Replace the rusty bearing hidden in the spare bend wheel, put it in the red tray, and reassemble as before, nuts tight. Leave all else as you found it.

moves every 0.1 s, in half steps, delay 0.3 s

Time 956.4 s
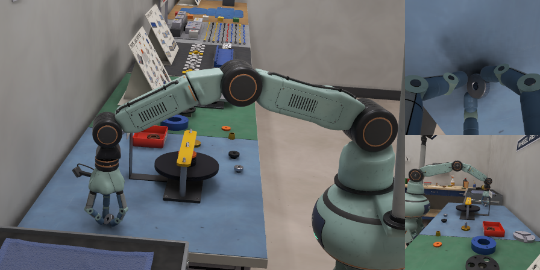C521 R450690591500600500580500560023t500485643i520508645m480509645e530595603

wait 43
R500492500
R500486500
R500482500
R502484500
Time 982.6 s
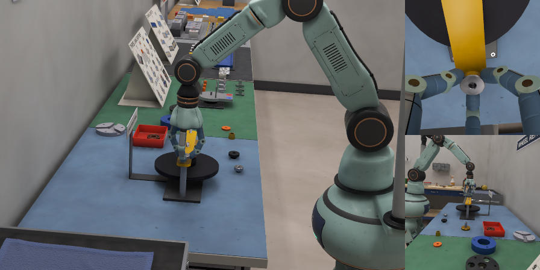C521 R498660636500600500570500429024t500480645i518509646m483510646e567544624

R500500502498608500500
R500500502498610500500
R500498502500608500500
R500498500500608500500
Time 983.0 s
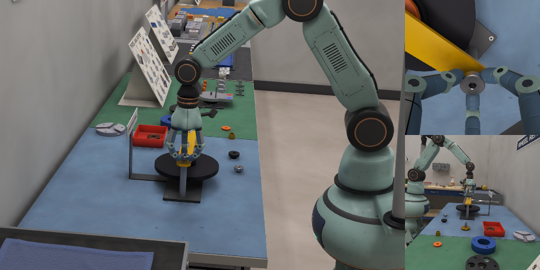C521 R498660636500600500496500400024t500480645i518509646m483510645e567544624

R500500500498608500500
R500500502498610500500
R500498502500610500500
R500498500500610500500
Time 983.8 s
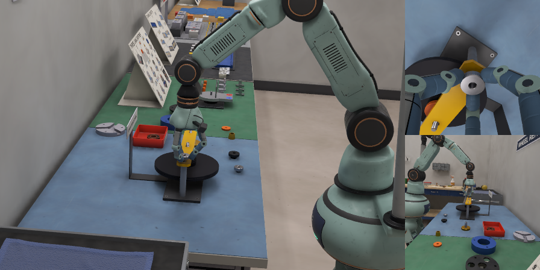C521 R498660636500600500401500510024t500480645i518509646m483510645e567544624

R500500500500610500500
R500500500500608500500
R500500502500608500500
R500500500500610500500
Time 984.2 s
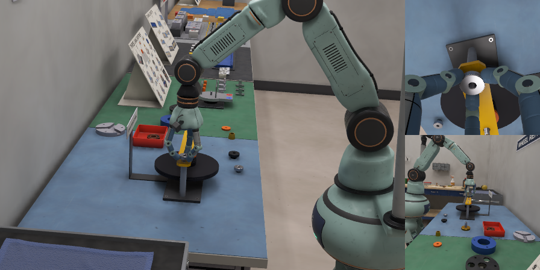C521 R498660636500600500439500579024t500480645i517509646m483510646e566544624

R500500500498608500500
R500500500498610500500
R500500500500610500500
R500500500500608500500
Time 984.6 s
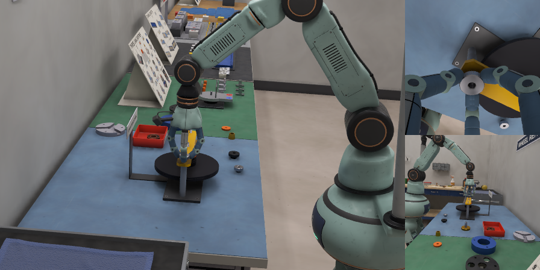C521 R498660636500600500515500599024t500480645i517509646m483510646e566544624

R500500500500608500500
R500500500500600500500t500508497i488495495m510493495
R500500500500548500500t500503499i496498499m503498499
R500500500500488500500t500499500i501500500m499501500
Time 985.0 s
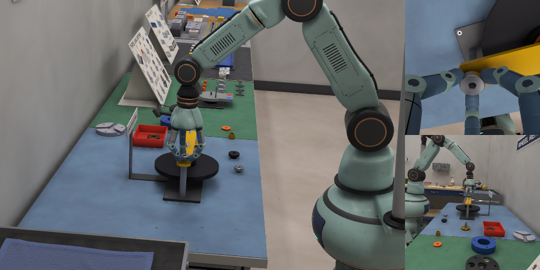C521 R498660636500600500582500557024t500480645i517510646m483510646e566544624

R500500500500438500500t500497500i503501500m497502500
R500500500502404500500t500496500i504502500m497502500
R500500500502392500500
R500500500500388500500t500498500i503502500m497502500
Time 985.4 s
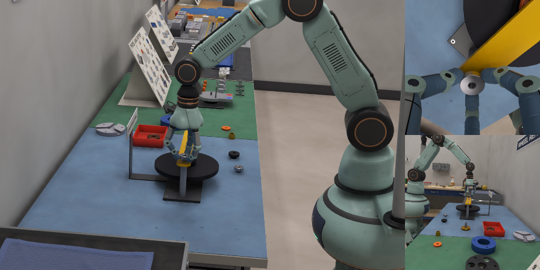C521 R498660636500600500597500524026t500479646i518510646m481510646e566544624

R500500500500390500500t500498500
R500500502500390500500i502501500
R500500500500388500500t500498500m499501500
R500500500500390500500t500499501
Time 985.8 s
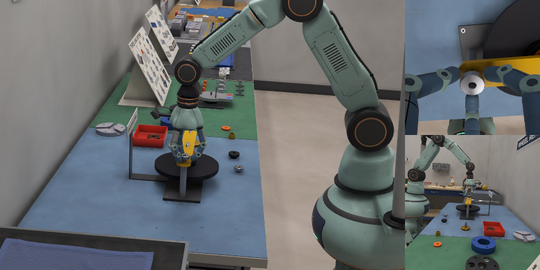C521 R498660636500600500553500585034t500475646i522512646m478512646e566544624

R500500500502390500500t500499501
R500500500502390500500i501501500
R500500500500388500500
R500500500500388500500
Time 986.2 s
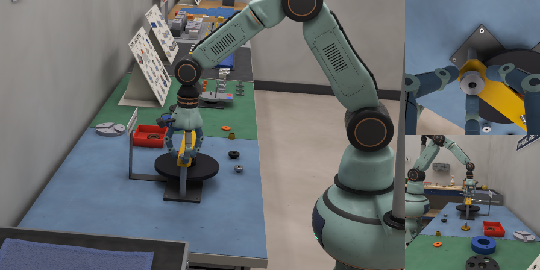C521 R498660636500600500473500596038t500473646i523513646m476513646e566544624

R500500500500388500500
R500500500500390500500
R500500500502388500500
R500500500502388500500
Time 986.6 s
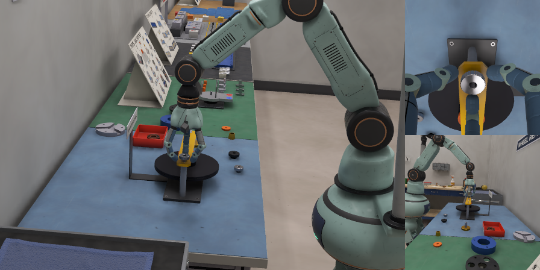C521 R498660636500600500410500544040t500472647i524514646m476514646e567544624

R500500500500390500500
R500500500500390500500
R500500500502388500500
R500500500502388500500
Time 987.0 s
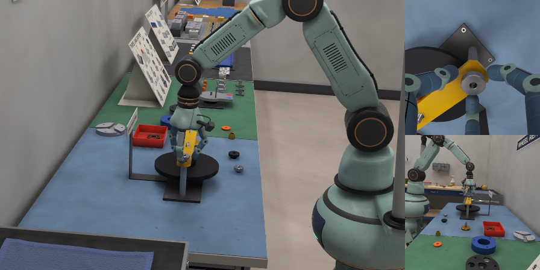C521 R499660636500600500407500464040t500472647i524514646m476514646e567544624

R500500500500390500500
R500500500500390500500t500506500i496498501m504498501
R500500500502388500500
R500500500502390500500t500506500i496498500m504498500
